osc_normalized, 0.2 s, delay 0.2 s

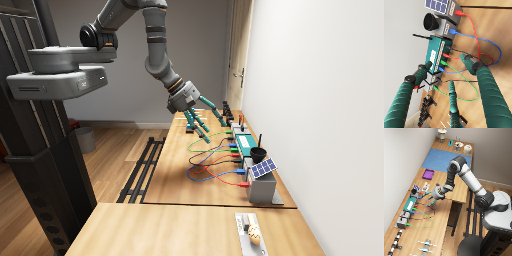R 625 -48 154, 62 0 -79, -40 -86 -31, 85. Base. Camera 578 -666 457, -4 90 -42, 100 5 -1

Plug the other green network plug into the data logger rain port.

done
